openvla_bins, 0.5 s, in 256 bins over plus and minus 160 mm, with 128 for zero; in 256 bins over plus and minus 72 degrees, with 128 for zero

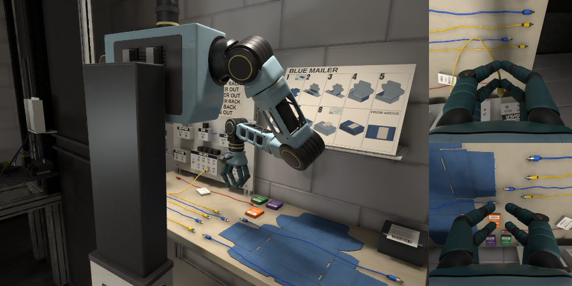R 79 158 1016, -2 98 21, -76 -15 64, 15, tips 19 -16 131, 19 15 131, -19 16 131, -19 -15 131. L -288 59 1332, -10 96 28, -73 -26 63, 0, tips 19 7 130, 19 -5 130, -19 -8 131, -19 7 130. Base. Camera 520, 2 -98 -21

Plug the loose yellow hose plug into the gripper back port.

129 128 128 128 128 128 33 128 128 128 128 128 128 128 128 128 128 128 128 173 63 163 134 125 138 0 128 125 127 128 133 126 128 132 126 128 123 126 128 128 128
